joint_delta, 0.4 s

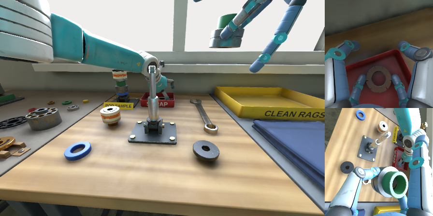R joints 87 75 -64 131 94 -48 107, 408 -108 246, 31 63 -71, 89 -45 0, 47, tips 0 -6 122, 82 0 120, 0 54 123, -76 0 122. L joints 83 7 -80 28 -110 32 -20, 736 1 41, 68 -29 -68, 16 -84 52, 84, tips 0 52 123, 52 0 123, 0 -46 123, -45 0 123. Torso joints 386. Base. Camera 170 1 211, 91 1 -41, 1 -100 0

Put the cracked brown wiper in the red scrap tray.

R501501501501499499501485t500530474i503500498m500441475r500500500 L500501500501499500501506t500500500i500500500m500494500r494500500 B500500500
